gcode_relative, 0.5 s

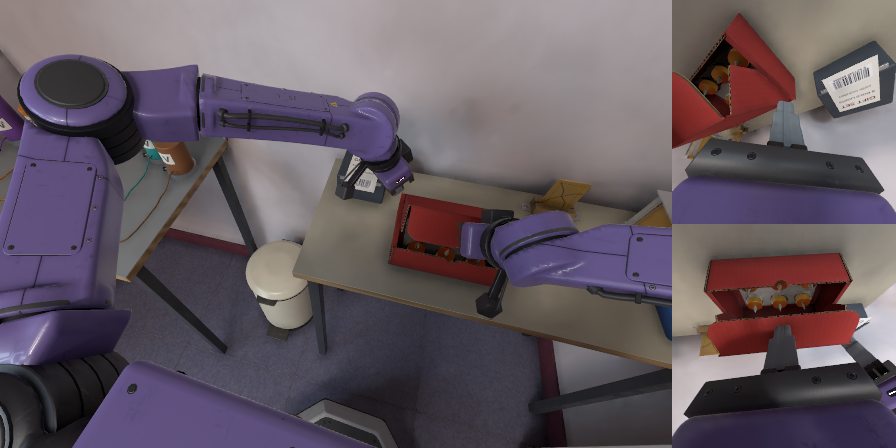R 482 -110 163, 61 13 -78, -22 98 -1, 0. L 571 38 147, 34 -26 -90, 69 72 6, 0. Base. Camera 119 22 618, 56 18 -81, 30 -95 0

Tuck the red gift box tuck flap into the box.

T2 G91 G1 X74.7 Y-71.4 Z-22.3 A4.3 B-2.6 C-16.6 S0.0
